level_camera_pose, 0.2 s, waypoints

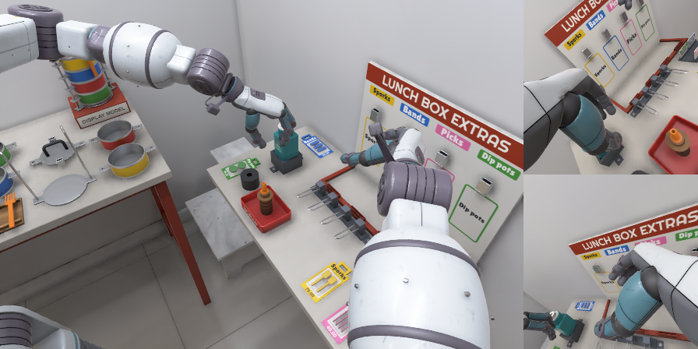R 187 492 562, -42 57 71, 86 0 51, 84, tips 21 6 153, 30 110 155, 6 110 155. L -16 603 747, 10 100 2, -99 10 -9, 35, tips 22 -30 153, 30 -86 154, 6 -87 154. Base. Camera 1576, -5 70 71, 100 7 0
R547623391458557571586500551084t500500500i500500500m500500500 L496651437510600502401510491035t500500500i500500500m500500500 B500500500

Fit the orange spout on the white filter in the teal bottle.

L492654425510600502403510478036i500499500
